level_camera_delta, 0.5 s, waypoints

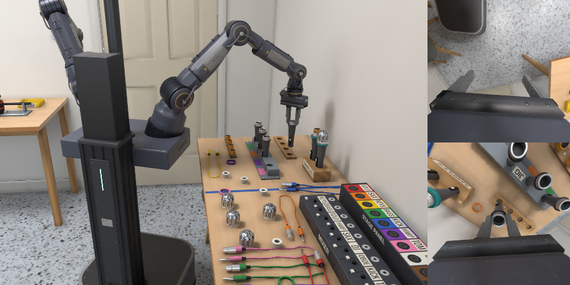R 353 558 1593, 0 100 0, -77 0 63, 31. L -680 446 1892, 0 100 0, -96 0 27, 110. Base. Camera 734, 0 38 92, 100 0 0

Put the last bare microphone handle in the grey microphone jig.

R433476407500573500489 L500500500500500500500 B500500500
